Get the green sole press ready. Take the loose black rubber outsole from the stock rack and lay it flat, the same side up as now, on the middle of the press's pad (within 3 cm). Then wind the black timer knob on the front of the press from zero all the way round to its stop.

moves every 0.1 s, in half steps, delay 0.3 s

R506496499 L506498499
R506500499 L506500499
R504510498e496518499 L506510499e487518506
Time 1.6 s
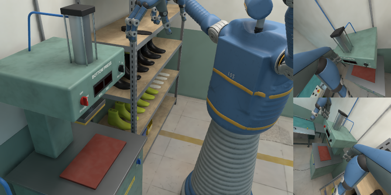C532 R533595627500600500409500459154t526483696i537667699m507668700r478668694e560579736 L501583516500600500591500541154t526517696i537333698m507332700r478331694e626532472

R504526498e496532499 L504526498e487534506
R504542498e497546501 L504542498e488548504
R504552498e499554502 L504554498e487554501
R504552498e497556501 L504552498e489554502
R506552499e497556501 L506552499e488554504
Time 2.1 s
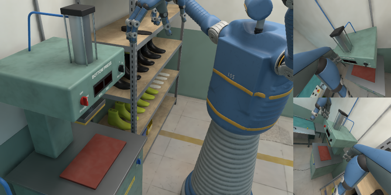C532 R533598627500600500409500459154t526483696i537667699m507668700r478668694e560582736 L501585516500600500591500541154t526517696i537333698m507332700r478331694e626534472

R506546499e497554501 L504546498e488554504
R506546499e497552501 L506544499e487554506
R504544498e496552499 L504544498e487554506
R504544498e497552498 L503544499e487554506
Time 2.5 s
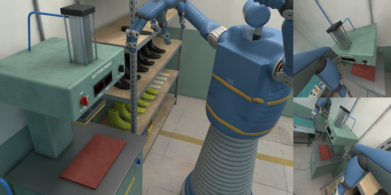C532 R533608627500600500409500459154t526483696i537667699m507668700r478668694e560591736 L501596516500600500591500541154t526517696i537333698m507332700r478331694e626543472

R504542498e497550498 L503544499e488554507
R503544499e498552499 L503544499e488554507
R503546499e497552501 L506546499e489554505
R506546499e497552501 L506546499e488554504
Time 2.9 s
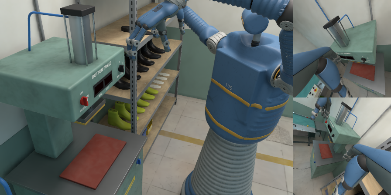C532 R533617627500600500409500459154t526483696i537667699m507668700r478668694e560600736 L501605516500600500591500541154t526517696i537333698m507332700r478331694e626552472

R506544499e497550498 L506544499e488552504
R504536498e497546498 L504536498e488550507
R504524498e496536495 L504524498e489542509
hold
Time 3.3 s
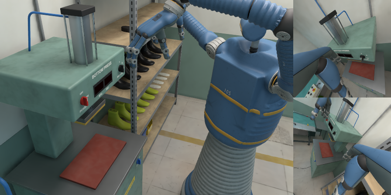C532 R533625627500600500409500459154t526483696i537667699m507668700r478668694e560609736 L501613516500600500591500541154t526517696i537333698m507332700r478331694e626561472

hold
hold
hold
hold
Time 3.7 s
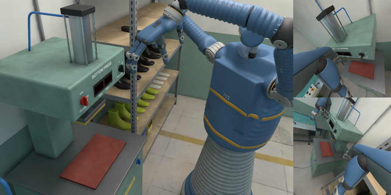C532 R533632627500600500409500459154t526483696i537667699m507668700r478668694e560616736 L501619516500600500591500541154t526517696i537333699m507332700r478331694e626568472

hold
R484488487497496505500t500505502i500495501m500494500r500494500
R467476474491490511500t500511502i500489501m500488500r500488500
R449466461482484517500t500511501i500487501m500488500r500488500
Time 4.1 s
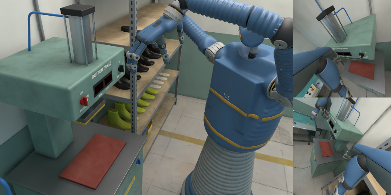C532 R533631627500600500409500459154t526483696i537667699m507668700r478668694e560616736 L501619516500600500591500541154t526517696i537333698m507332700r478331694e626568472

R439464458477482521500t500512500i500488500m500488500r500488500
R437462458470482523500t500510500i500489500m500488500r500488500
R438462459466484523500i500496500m500497500r500494500
R444464461460484524500t500509501i500496500m500498500r500494500
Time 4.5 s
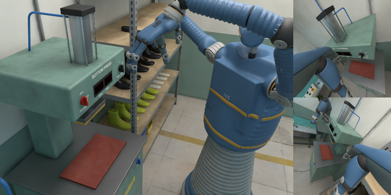C532 R529629624497600497411495455142t527491698i537657700m507659700r478659694e559617736 L501619516500600500591500541154t526517696i537333698m507332700r478331694e626568472

R447466460460484524500t500502500m500497500r500497500
R450468463461486527500t500502500i500496500m500495500r500497500
R452470461462488528500t500497499i500501500m500499500
R454472460464488529500t500512500i500493500m500497500
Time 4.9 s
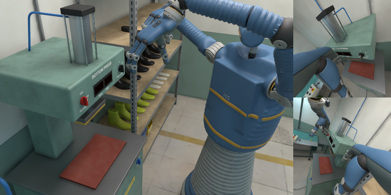C532 R515622614484596476419473447118t527504699i537646700m507649700r478647694e559625739 L501619516500600500591500541154t526517696i537333698m507332700r478331694e626568472

R455472459465488532500t500501500i500499500m500498500
R458470458466486533500t500507500i500496500m500496500
R460472459468486534500t500496500i500503500m500499500
R463472459473486537500
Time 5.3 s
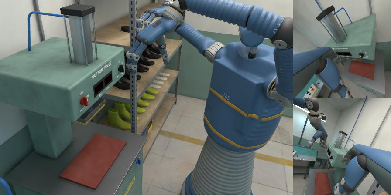C532 R504616605473585454431450448111t527507698i537643700m507645700r478644694e561635743 L501619516500600500591500541154t526517696i537333698m507332700r478331694e626568472

R465472455476486537500m500501500
R470472451479486539500
R474472449484484539500
R485472447485482541500
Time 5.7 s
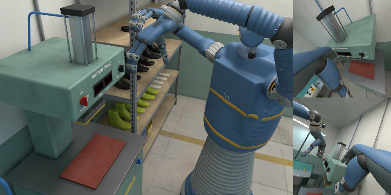C532 R495610597462568437448428453108t527509698i537642700m507642700r478644694e563643745 L501619516500600500591500542154t526517696i537333698m507332700r478331694e626568472

R492474447488482540500
R510476449491482539500
R528482451494480539500
R545488460495480540500
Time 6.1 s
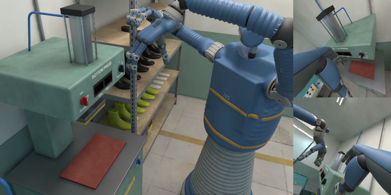C532 R489605588455553428469415456110t527508698i537643700m507643700r478644694e560643744 L501619516500600500591500542154t526517696i537333698m507332700r478331694e626568472

R557494468498478539500
R564500480499478538500
R569504486498476535500
R573510491498476535500
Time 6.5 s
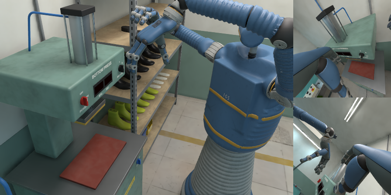C532 R491600578453536419501409459110t527508698i537643700m507643700r478644694e557641741 L501619516500600500591500541154t526517696i537333698m507332700r478331694e626568472

R578512494498474535500
R584514503500474533500
R586520518501474532500
R576520552505480525500
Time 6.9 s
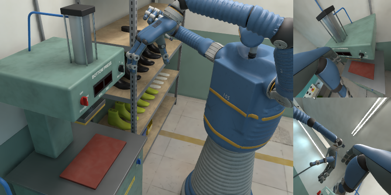C532 R503601575458524413529412462110t527508698i537643700m507643700r478644694e557644742 L501619516500600500591500541154t526517696i537333699m507332700r478331694e626568472

R555522587511488517500
R527518611516496505500
R504516620519504496500
R487512621522508493500
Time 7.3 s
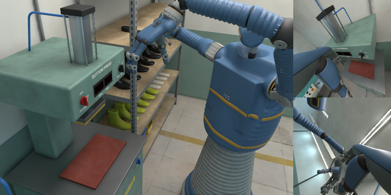C532 R517604577466515407551420468110t527508698i537643700m507643700r478644694e561648745 L501619516500600500591500541154t526517696i537333698m507332700r478331694e626568472

R481512619524512492500
R481510619525512490500
R484508622525514490500
R488506624527516492500
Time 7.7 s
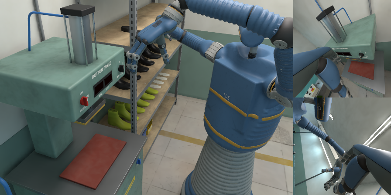C532 R521608597466522409554425462110t527508698i537643700m507643700r478644694e576661753 L501619517500600500591500541154t526517696i537333698m507332700r478331694e626568472

R488506624527518492500
R491506623528520490500 L506496499
R493506620528522490500
R496504619529524488500
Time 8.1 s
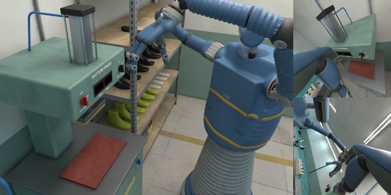C532 R517612623459538417546430445110t527508698i537643700m507643700r478644694e587667756 L501619516500600500591500541154t526517696i537333698m507332700r478331694e626568472

R497504618529526488500
R496504619530528487500
R494506618529530485500
R489508615530530484500e502476504
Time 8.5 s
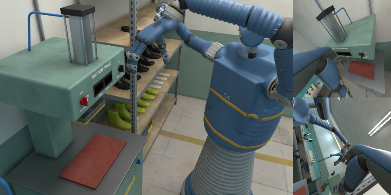C532 R514615646452554431534439428110t527508698i537643700m507643700r478644694e593670757 L501619516500600500591500541154t526517696i537333698m507332700r478331694e626568472

R481512612528532483500
R474516608529532481500
R465518604529532481500
R454522602528530483500
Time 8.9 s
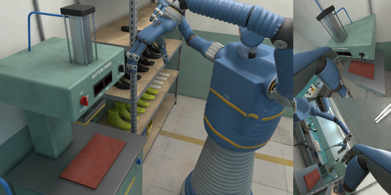C532 R512619670446569451514450414110t527508698i537643700m507643700r478644694e596668758 L501619516500600500591500541154t526517696i537333698m507332700r478331694e626568472

R445526598528530483500
R437528595527528484500
R432526589526526486500
R430518581522522488500
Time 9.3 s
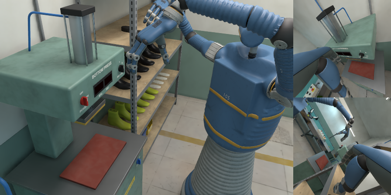C532 R505624691448582474492465407110t527508698i537643700m507643700r478644694e593663758 L501619516500600500591500541154t526517696i537333698m507332700r478331694e626568472

R432510567518518490500
R440502551515514495500
R454496534513510499500
R475494517509506501500
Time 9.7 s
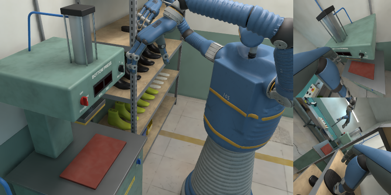C532 R493630710455589494474481405110t527508698i537643700m507643700r478644694e586658756 L501619516500600500591500541154t526517696i537333698m507332700r478331694e626568472

R492492504
hold
hold
hold
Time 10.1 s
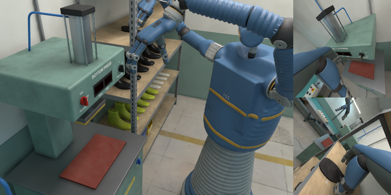C532 R483631718459591503467488406110t527508698i537643700m507643700r478644694e578654753 L501619516500600500591500541154t526517696i537333698m507332700r478331694e626568472

L503498499
hold
R504494498
R505492496
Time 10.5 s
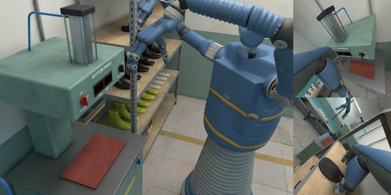C532 R483631718458591504467489406110t527508698i537643700m507643700r478644694e578654753 L501619516500600500591500542154t526517696i537333698m507332700r478331694e626568472

R507492497
hold
hold
hold
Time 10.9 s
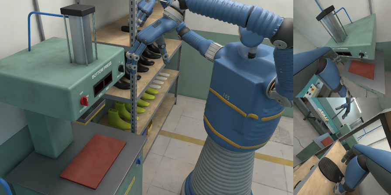C532 R483631718458591504467489406110t527508698i537643700m507643700r478644694e578654753 L501619516500600500591500541154t526517696i537333698m507332700r478331694e626568472

R477500509t500503500i500496500m500495500r500495500
R453506520
R431512529i500496500m500495500r500495500
R424516531t500503500i500496500m500495500r500495500
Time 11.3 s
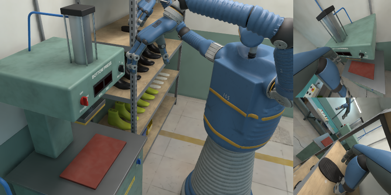C532 R483630718458591504467489406110t527508698i537643700m507643700r478644694e578654753 L501619516500600500591500541154t526517696i537333698m507332700r478331694e626568472

R428514529i500496500m500495500r500495500
R440514525t500503500i500496500m500495500r500495500
R456510519t500503500i500496500m500495500r500495500
R470508513i500496500m500495500r500495500
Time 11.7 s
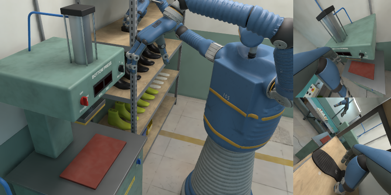C532 R472633723459591503468488406101t527511698i537638700m507637700r478637694e573651751 L501619516500600500591500541154t526517696i537333698m507332700r478331694e626568472

R484504506t500503500i500496500m500495500r500495500
Rt500503500i500495500m500495500r500495500
Rt500504500i500495500m500495500r500495500
Rt500504500i500495500m500495500r500495500
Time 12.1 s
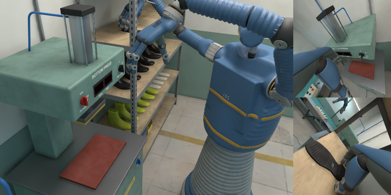C532 R461636728459591503467489406091t527514698i537632700m507629700r478630694e568649749 L501619516500600500591500541154t526517696i537333698m507332700r478331694e626568472

Rt500504500i500495500m500495500r500495500
Rt500505500i500495500m500495500r500495500
Rt501505500i500495500m500495500r500495500
Rt501506500i500494500m500495500r500495500
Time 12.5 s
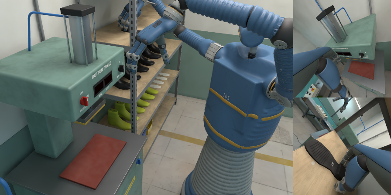C532 R461636728458591505467490406082t526517698i537626700m507623700r478624694e568649749 L501619516500600500591500541154t526517696i537333698m507332700r478331694e626568472

Rt501506500i500499500m500495500r500495500
Rt501506500i500501500m500495500r500495500
Rt501506500m500495500r500495500
Rt501506500m499500500r500495500
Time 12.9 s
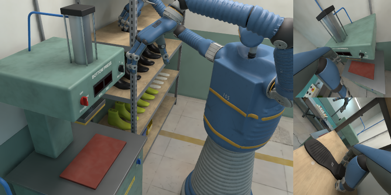C532 R461637728458591505467490406071t526522698i537620700m507616700r478617694e568649749 L501619516500600500591500542154t526517696i537333698m507332700r478331694e626568472

Rt501506500m500502500r500495500
Rt501507499i500496499m500497499r500499500
Rt502519497i500488498m500492498
Rt503531494i500482497m500488497
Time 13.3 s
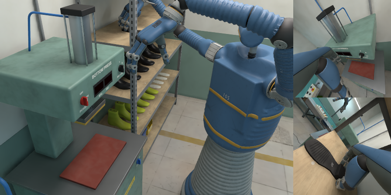C532 R461637728458591504467489406065t526527698i537622700m507614700r478611694e568649749 L501619516500600500591500542154t526517696i537333698m507332700r478331694e626568472

Rt503535492i500482497m500488497
Rt503535492i500481497m501486497r500499500
R504488498t503534492i500480496m501486496r500497500
R506478499m501486496
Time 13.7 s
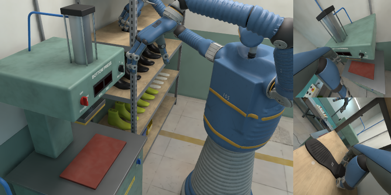C532 R461637728458591504467489406056t526533698i537617699m507612700r478610694e568649749 L501619516500600500591500541154t526517696i537333698m507332700r478331694e626568472

R504472498
R504470498
R505478496t502530492i500481496m500486496r500497500
hold
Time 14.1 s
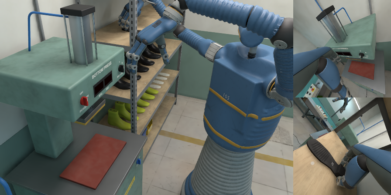C532 R461635728458591504467489406047t527539697i537613699m508609699r478608694e568649749 L501619516500600500591500542154t526517696i537333698m507332700r478331694e626568472

hold
Rt501530492m500488497r500498500
R503494499
hold
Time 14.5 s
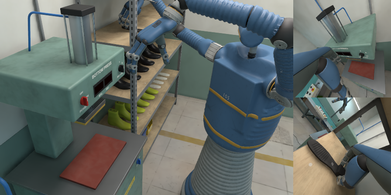C532 R461632728458591504467489406042t527541697i537610699m507606699r478605694e566647747 L501619516500600500591500541154t526517696i537333698m507332700r478331694e626568472

R508494496
R526494479
R549494458
R572492435
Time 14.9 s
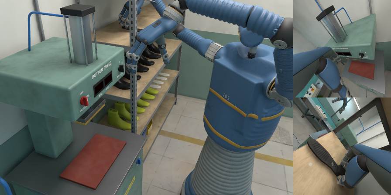C532 R461632728458591504467489406040t527542697i537609699m507605699r478603694e566647747 L501619516500600500591500541154t526517696i537333698m507332700r478331694e626568472

R584492419
R589494408
R590496404e539516514
R588496403e532514514
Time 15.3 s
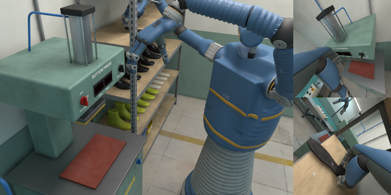C532 R467632722458590505466489406040t526542697i537609699m507605699r478603694e571650750 L501619516500600500591500541154t526517696i537333698m507332700r478331694e626568472

R587496401e528510509
R588494400
R584494398
R580494393
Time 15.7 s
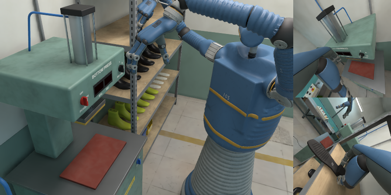C532 R485632702457590507466490407040t526542697i537609699m507605699r478603694e579654754 L501619516500600500591500541154t526517696i537333698m507332700r478331694e626568472

R573494390
R564496384
R556496379
R547496375
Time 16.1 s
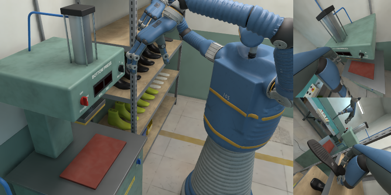C532 R498632686457590506466490407040t526542697i537609699m507605699r478603694e581655754 L501619516500600500591500541154t526517696i537333698m507332700r478331694e626568472

R540494373
R534496372
R528496370
R521496370
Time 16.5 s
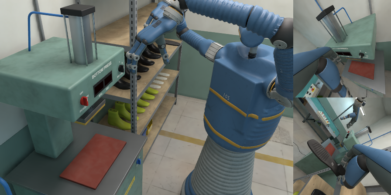C532 R508632662457590506466490407040t526542697i537609699m507605699r478603694e575652752 L501619516500600500591500541154t526517696i537333699m507332700r478331694e626568472

R517496370497498498500e419456444
R510496368496502499500e412454430
R507498366497506501500
R504504366497510501500
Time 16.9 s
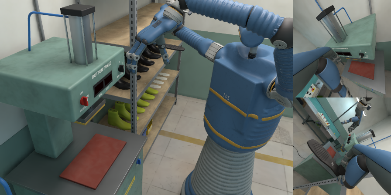C532 R512632638458590506466490407040t526542697i537609699m507605699r478603694e561643744 L501619516500600500591500542154t526517696i537333698m507332700r478331694e626568472

R502510367497512501500m500488496
R497518371497516501500e421454398
R493526373496518502500e425462393
R491538376496518502500e431470390
